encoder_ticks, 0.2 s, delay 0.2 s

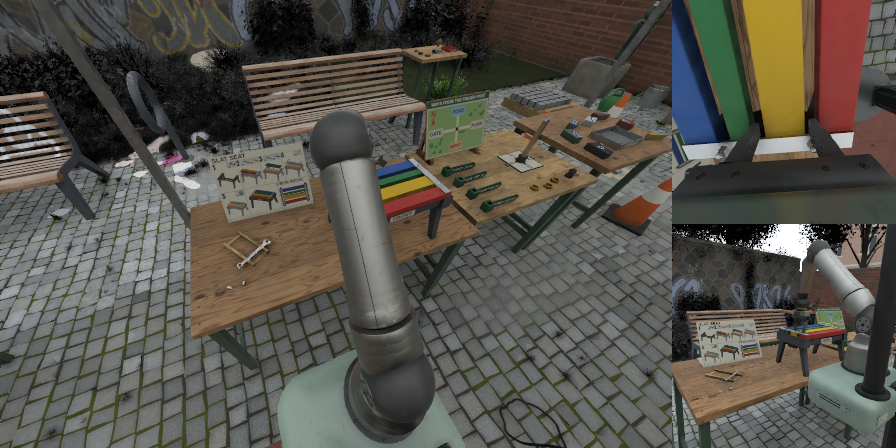R joints 0 43 -30 88 25 56 52, 586 -187 262, 0 2 -100, -100 -2 0, 66. Torso joints 572. Camera 5 120 862, 62 -25 -75, -37 -93 0
2042,2532,1711,3051,2332,2689,2637,66,572

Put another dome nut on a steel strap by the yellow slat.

2051,2561,1724,3055,2346,2658,2629,26,572
